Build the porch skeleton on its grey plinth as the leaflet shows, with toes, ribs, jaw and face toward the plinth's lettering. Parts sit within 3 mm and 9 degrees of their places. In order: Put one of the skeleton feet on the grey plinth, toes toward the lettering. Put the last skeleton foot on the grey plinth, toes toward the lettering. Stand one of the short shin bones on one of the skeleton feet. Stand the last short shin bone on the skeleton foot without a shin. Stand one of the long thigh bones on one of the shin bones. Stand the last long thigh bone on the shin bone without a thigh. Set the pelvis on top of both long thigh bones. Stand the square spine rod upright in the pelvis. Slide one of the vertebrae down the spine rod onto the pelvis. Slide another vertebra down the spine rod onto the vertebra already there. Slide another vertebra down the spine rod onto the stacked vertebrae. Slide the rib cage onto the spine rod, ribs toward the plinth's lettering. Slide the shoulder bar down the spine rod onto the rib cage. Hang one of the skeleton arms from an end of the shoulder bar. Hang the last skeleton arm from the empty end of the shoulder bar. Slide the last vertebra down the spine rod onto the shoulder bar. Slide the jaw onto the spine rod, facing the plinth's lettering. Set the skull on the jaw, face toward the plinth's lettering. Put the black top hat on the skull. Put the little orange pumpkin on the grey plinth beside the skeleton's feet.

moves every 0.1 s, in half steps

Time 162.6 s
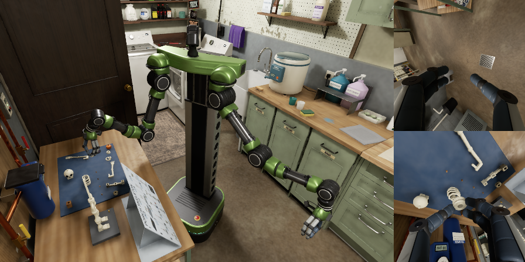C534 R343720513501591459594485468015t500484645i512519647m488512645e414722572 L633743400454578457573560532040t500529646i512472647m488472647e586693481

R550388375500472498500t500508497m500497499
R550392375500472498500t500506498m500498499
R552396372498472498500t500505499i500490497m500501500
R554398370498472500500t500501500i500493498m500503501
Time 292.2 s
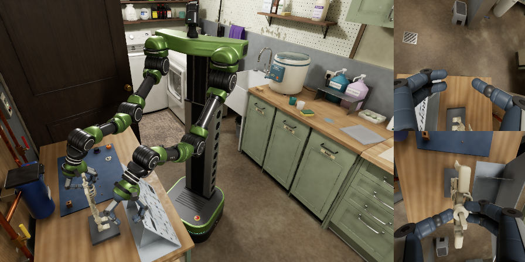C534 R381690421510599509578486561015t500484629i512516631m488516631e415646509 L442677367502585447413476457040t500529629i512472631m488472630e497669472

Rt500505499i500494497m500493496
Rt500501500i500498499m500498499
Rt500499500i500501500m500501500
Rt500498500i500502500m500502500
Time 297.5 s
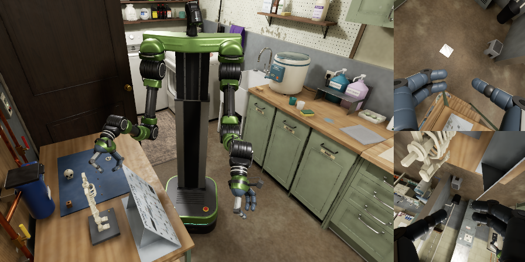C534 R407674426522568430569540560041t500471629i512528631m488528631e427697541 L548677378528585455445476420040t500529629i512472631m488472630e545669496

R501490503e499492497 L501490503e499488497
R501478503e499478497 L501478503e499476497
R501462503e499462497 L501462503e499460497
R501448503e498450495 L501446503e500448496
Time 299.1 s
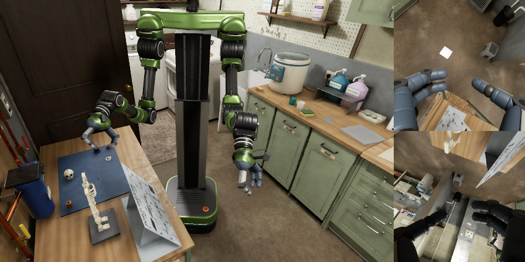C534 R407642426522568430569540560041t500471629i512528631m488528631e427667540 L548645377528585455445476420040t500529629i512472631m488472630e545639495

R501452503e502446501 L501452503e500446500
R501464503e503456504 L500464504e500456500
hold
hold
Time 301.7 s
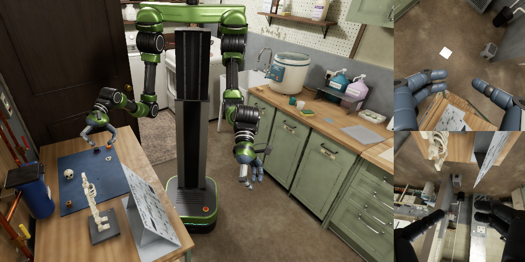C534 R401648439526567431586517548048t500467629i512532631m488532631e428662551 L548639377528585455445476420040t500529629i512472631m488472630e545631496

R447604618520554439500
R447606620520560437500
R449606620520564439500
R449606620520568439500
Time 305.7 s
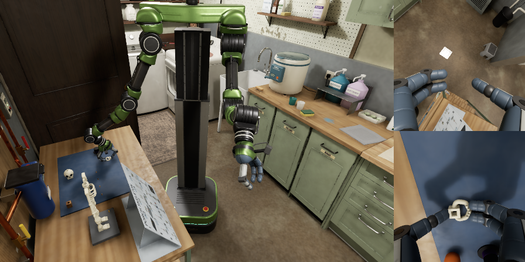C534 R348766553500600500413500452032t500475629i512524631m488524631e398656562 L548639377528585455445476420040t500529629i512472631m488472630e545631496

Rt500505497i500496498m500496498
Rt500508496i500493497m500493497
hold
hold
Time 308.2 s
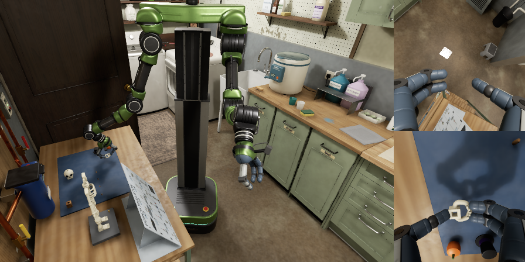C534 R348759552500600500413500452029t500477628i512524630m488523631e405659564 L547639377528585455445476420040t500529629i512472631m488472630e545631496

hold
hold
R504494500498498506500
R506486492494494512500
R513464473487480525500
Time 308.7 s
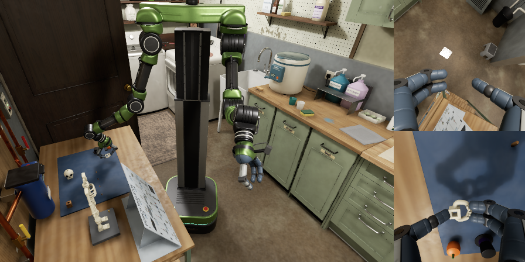C534 R349758552498600499413497451029t500477628i512524630m488523631e408660565 L547639377528585455445476420040t500529629i512472631m488472630e545631496

R520440449479462535500
R529414425473442539500
R534396407471428539500t500506498i500493497m500493497
R536386395473418535500
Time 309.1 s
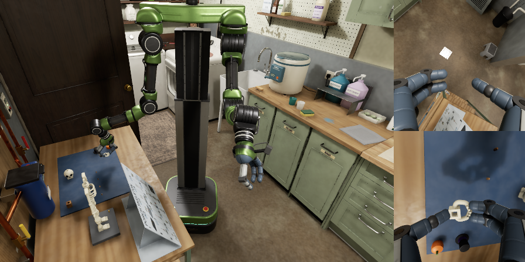C534 R352746541481597483432474431029t500477628i512524630m488523631e428665569 L548639378528585455445476420040t500529629i512472631m488472630e545631496

R538386388477414531500
R536388385481410529500
R536390383483408527500
R535392379487408527500
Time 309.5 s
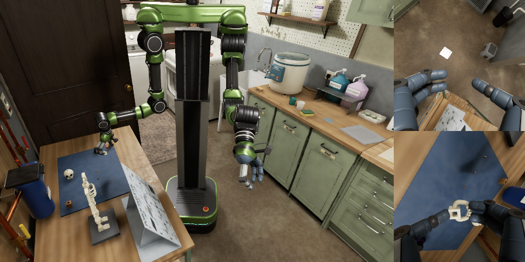C534 R358728521479590461479457412029t500477628i512523630m488523631e439665573 L548639377528585455445476420040t500529629i512472631m488472630e545631496

R535394377489408526500
R537398374491406526500
R535400375495406526500
R537402370497408526500
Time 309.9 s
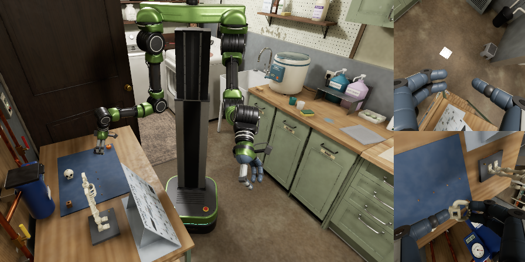C534 R364710500491585449533454417029t500477628i512523630m488523631e437665573 L548639377528585455445476420040t500529629i512472631m488472630e545631496

R537404368501408528500
R537408366503410530500
R539412364507410530500
R539414362511410532500
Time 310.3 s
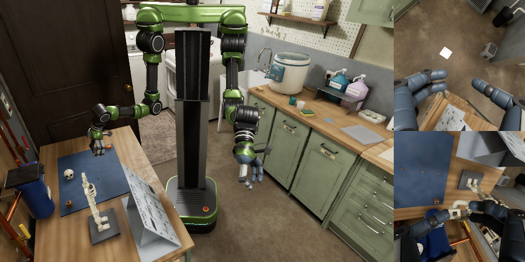C534 R370695477504586449576465446029t500477628i512523630m488523631e430665563 L548639377528585455445476420040t500529629i512472631m488472630e545631496

R541418358513412532500
R542422356517414533500
R542424352521414533500
R544428350527416533500
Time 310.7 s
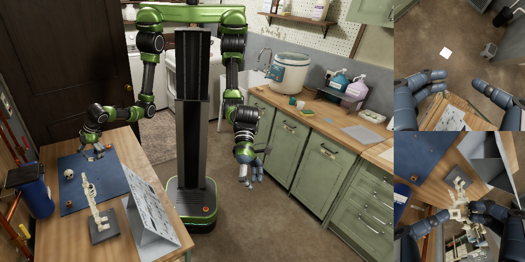C534 R377683453510592462598485488029t500477628i512523630m488523630e424660545 L548639377528585455445476420040t500529629i512472631m488472630e545631496

R544434350533418533500
R544448356539422531500
R541462370541430526500
R532482401535446521500
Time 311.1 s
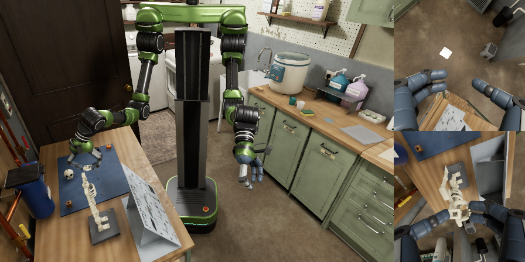C534 R384674429505599487595499532029t500477628i512523630m488523630e421648520 L548639377528585455445476420040t500529629i512472631m488472630e545631496

R522498435527464513500
R511504468516480507500
hold
R502500500
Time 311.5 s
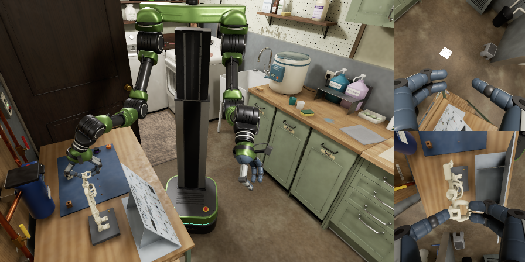C534 R386674421500600500588500547029t500477628i512523630m488523630e422641511 L548639377528585455445476420040t500529629i512472631m488472630e545632496

hold
hold
hold
R500500502
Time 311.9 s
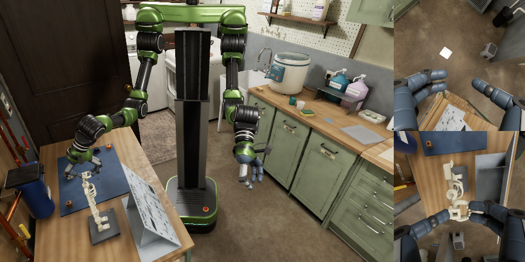C534 R386674421500600500588500547029t500477628i512523630m488523630e422641511 L548639378528585455445476420040t500529629i512472631m488472630e545631496

R496504504
R492506504
R492508506
R492510506
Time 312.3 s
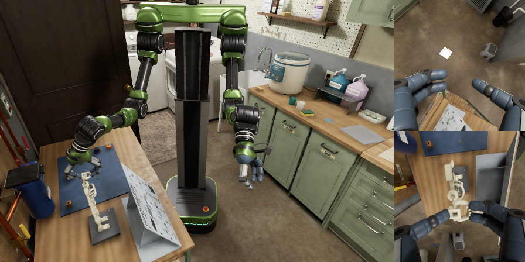C534 R385675421500600500588500547029t500477628i512523630m488523630e421641511 L548639377528585455445476420040t500529629i512472631m488472630e545631496

R492510506
R492510506500498498500
R492510504
R492510504
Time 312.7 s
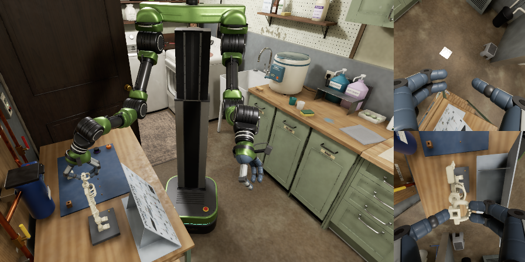C534 R384677421501600500588499548029t500477628i512523630m488523630e421641512 L548639377528585455445476420040t500529629i512472631m488472630e545631496

R492510506502500500500
R494508506
R496508504
R498506504
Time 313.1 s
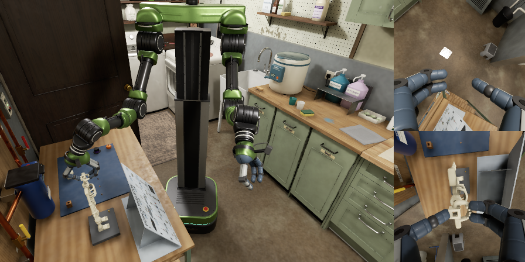C534 R383679422501600501588499548029t500477628i512523630m488523630e420641512 L548639377528585455445476420040t500529629i512472631m488472630e545631496

R500506502
R502506504
R502508502
R502510504
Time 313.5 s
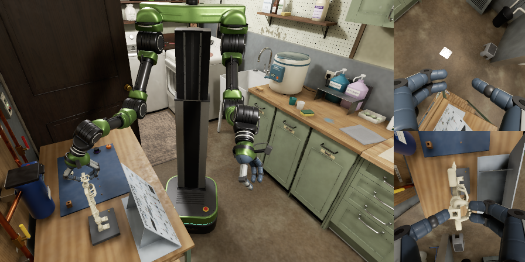C534 R382681422501600501588499548029t500477628i512523630m488523630e420641512 L548639377528585455445476420040t500529629i512472631m488472630e545631496

R502510502
hold
hold
hold
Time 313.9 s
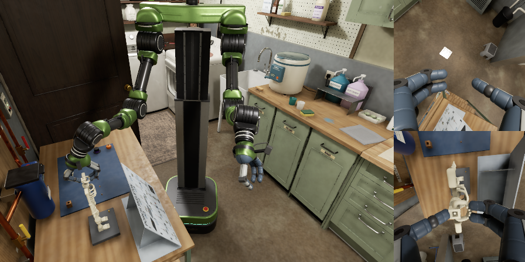C534 R383682422501600501588499548029t500477628i512523630m488523630e420641512 L548639377528585455445476420040t500529629i512472631m488472630e545631496

R500500504
R500504504
R500508504498500502500
R502516504t500505499i500492496
R502520504
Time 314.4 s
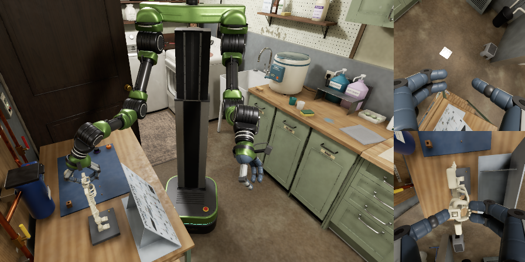C534 R382684422500600501588499548029t500477629i512523630m488523630e420642513 L548639377528585455445476420040t500529629i512472631m488472630e545631496

R502520504498498502500
R502518502
hold
hold
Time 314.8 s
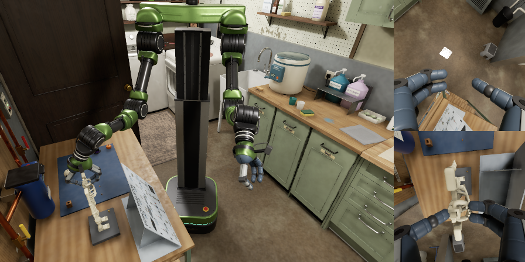C534 R383687422499600500587501548029t500476629i512523630m488522630e421643514 L548639378528585455445476420040t500529629i512472631m488472630e545631496

hold
hold
Rt500507497i500493497
hold
R500498502500500500500
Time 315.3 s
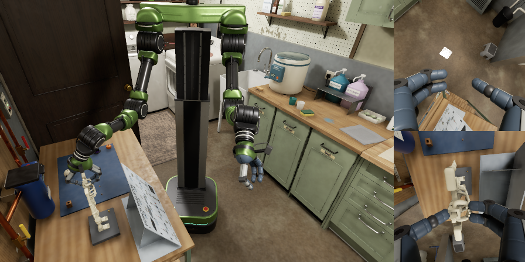C534 R383687422499600500587501549029t500477629i512523630m488523630e421643514 L548639378528585455445476420040t500529629i512472631m488472630e545631496

hold
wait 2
Rt500504499i500496499m500496499
Rt500501500i500499500m500499500
Rt500499500i500501500m500501500
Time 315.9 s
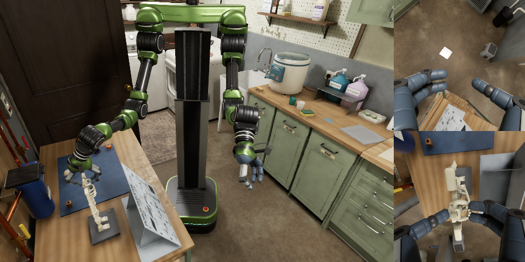C534 R383687422499600500587501549030t500476629i512523630m488523631e421643514 L548639378528585455445476420040t500529629i512472631m488472630e545631496

Rt500497500i500503500m500503500
Rt500496500i500504500m500504500
hold
Rm500503500
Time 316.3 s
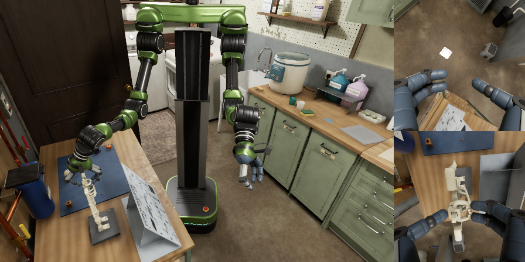C534 R383687422499600500587501549038t500472629i512527630m488527631e421643514 L548639377528585455445476420040t500529629i512472631m488472630e545631496

Rt500498500
R500494504i500501500
R498486506500502500500
R487474515498510500500t500493503i500507503m500506503
R469458533496522502500t500486514i500515514m500515514
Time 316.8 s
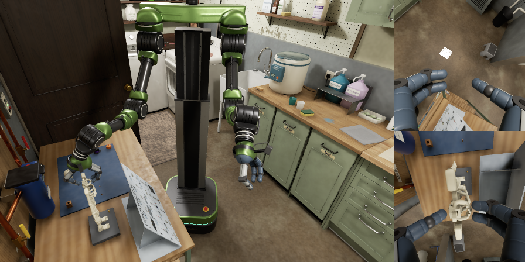C534 R382685422499600500588501547042t500470630i512529631m488529631e421643514 L548639377528585455445476420040t500529629i512472631m488472630e545631496

R446452560494540504500t500488514i500513514m500513514
R425458589490562506500
R408472612488578508500t500496504i500503504m500503504
R399482626486588509500
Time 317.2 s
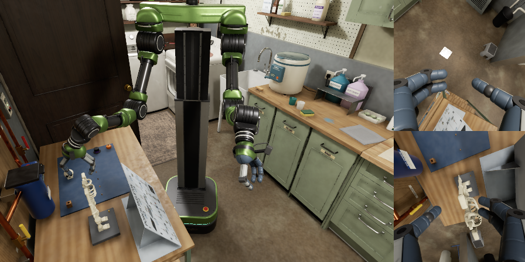C534 R371679434496600495598505519068t500457643i512542645m488542645e418647519 L548639377528585455445476420040t500529629i512472631m488472630e545631496

R395490632484592511500
R393494632484594511500
R395500632486594511500
R393504632486596511500
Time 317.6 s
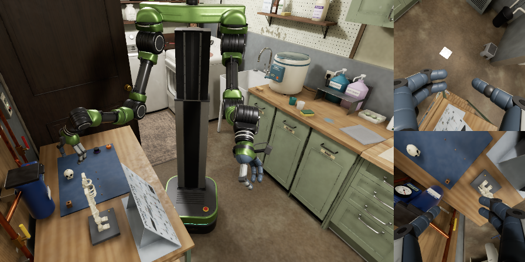C534 R353677455487599490594509466071t500456644i512543645m488543646e414651528 L548639378528585455445476420040t500529629i512472631m488472630e545631496

R393510632486596511500
R393518632486594511500
R395526632486594511500
R397536630486592511500
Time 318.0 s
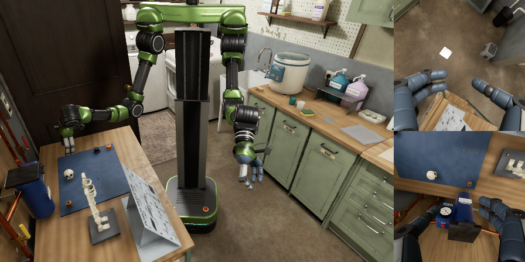C534 R335680477476597492562509422071t500456644i512543645m488543646e408652534 L548639377528585455445476420040t500529629i512472631m488472630e545631496

R401546626486590511500
R403560622486588511500
R408574614488580508500
R416592597490568506500
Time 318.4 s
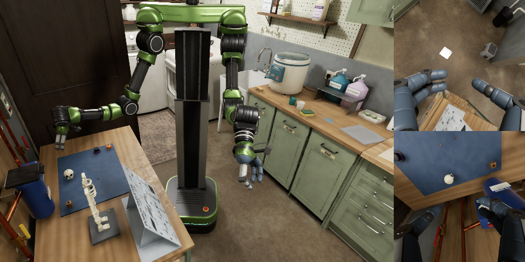C534 R318690497469595498516503401071t500456644i512543645m488543646e401651539 L548639378528585455445476420040t500529629i512472631m488472630e545631496

R429594577492552506500
R450580550494534504500
R469556529496520504500
R487528515
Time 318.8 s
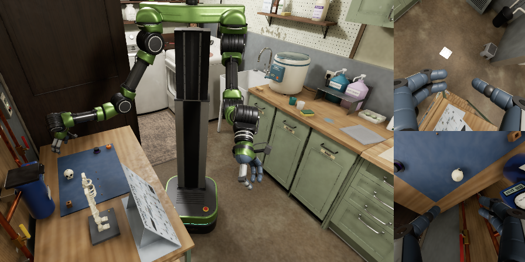C534 R307704507466594503492500400071t500456644i512543645m488543646e394648540 L547639378528585455445476420040t500529629i512472631m488472630e545631496

hold
hold
hold
R502500502
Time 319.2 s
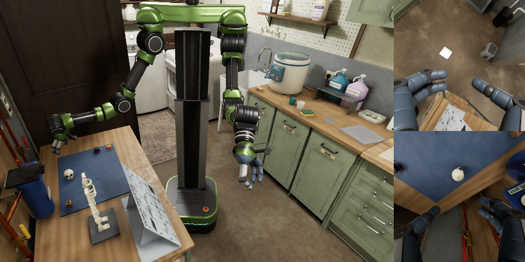C534 R307705507466594503490499400071t500456644i512543645m488543646e394648540 L548639377528585455445476420040t500529629i512472631m488472630e545631496

hold
R502498502
hold
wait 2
R504496504
